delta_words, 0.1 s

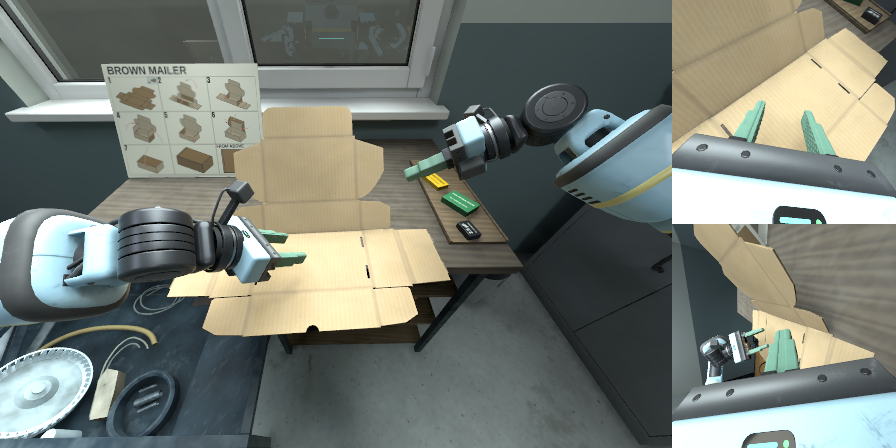R 150 243 382, -82 56 13, 57 74 36, 0. L -89 336 271, 55 66 52, 66 4 -75, 52. Base. Head 0 45. Camera 1147, 0 71 71, 100 0 0

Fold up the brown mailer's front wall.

R left 20 down 11 near 32 tipnear 12 cw 8 tipright 9 L left 10 down 2 away 6 tipnear 1 cw 6 tipleft 2 close 3 B500500500
